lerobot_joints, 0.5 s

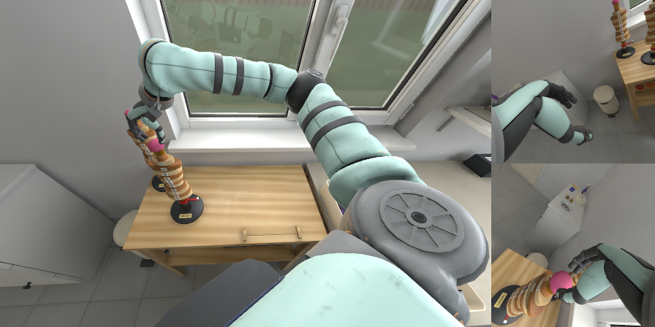R joints 88 48 -60 100 103 -80 51, 499 -22 399, 0 0 -100, 70 71 0, 39, tips 13 15 104, 18 66 105, 3 67 105. L joints -44 63 77 121 136 -103 36, 220 501 406, 0 -21 -98, -100 -1 0, 51, tips 12 -7 104, 18 -71 105, 3 -71 105. Torso joints 314. Base. Head -33 45. Camera 90 -41 682, 55 -38 -74, -54 -84 3
{"right_j1.pos": 88.0, "right_j2.pos": 47.8, "right_j3.pos": -60.5, "right_j4.pos": 100.2, "right_j5.pos": 102.7, "right_j6.pos": -80.0, "right_j7.pos": 50.6, "right_grip.pos": 48, "right_thumb_x.pos": 12.8, "right_thumb_y.pos": 14.8, "right_thumb_z.pos": 104.3, "right_index_x.pos": 17.8, "right_index_y.pos": 66.3, "right_index_z.pos": 105.1, "right_middle_x.pos": 3.4, "right_middle_y.pos": 66.6, "right_middle_z.pos": 105.1, "left_j1.pos": -44.1, "left_j2.pos": 63.0, "left_j3.pos": 76.7, "left_j4.pos": 120.7, "left_j5.pos": 136.4, "left_j6.pos": -103.2, "left_j7.pos": 36.4, "left_grip.pos": 63, "left_thumb_x.pos": 12.4, "left_thumb_y.pos": -7.5, "left_thumb_z.pos": 104.4, "left_index_x.pos": 17.7, "left_index_y.pos": -71.1, "left_index_z.pos": 105.2, "left_middle_x.pos": 2.9, "left_middle_y.pos": -71.4, "left_middle_z.pos": 105.3, "t1.pos": 314.4, "forward.pos": 0.0, "left.pos": 0.0, "turn_left.pos": 0.0, "pan.pos": -32.5, "tilt.pos": 45.3}

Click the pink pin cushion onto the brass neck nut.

{"right_j1.pos": 88.8, "right_j2.pos": 47.8, "right_j3.pos": -60.5, "right_j4.pos": 99.9, "right_j5.pos": 103.3, "right_j6.pos": -80.6, "right_j7.pos": 50.7, "right_grip.pos": 16, "right_thumb_x.pos": 12.9, "right_thumb_y.pos": 27.7, "right_thumb_z.pos": 103.6, "right_index_x.pos": 17.8, "right_index_y.pos": 52.0, "right_index_z.pos": 104.4, "right_middle_x.pos": 3.4, "right_middle_y.pos": 53.7, "right_middle_z.pos": 104.4, "left_j1.pos": -44.1, "left_j2.pos": 63.0, "left_j3.pos": 76.7, "left_j4.pos": 120.7, "left_j5.pos": 136.4, "left_j6.pos": -103.2, "left_j7.pos": 36.4, "left_grip.pos": 64, "left_thumb_x.pos": 12.5, "left_thumb_y.pos": -7.0, "left_thumb_z.pos": 104.4, "left_index_x.pos": 17.6, "left_index_y.pos": -71.2, "left_index_z.pos": 105.3, "left_middle_x.pos": 3.0, "left_middle_y.pos": -71.6, "left_middle_z.pos": 105.3, "t1.pos": 314.4, "forward.pos": 0.0, "left.pos": -0.1, "turn_left.pos": 0.0, "pan.pos": -32.5, "tilt.pos": 45.3}
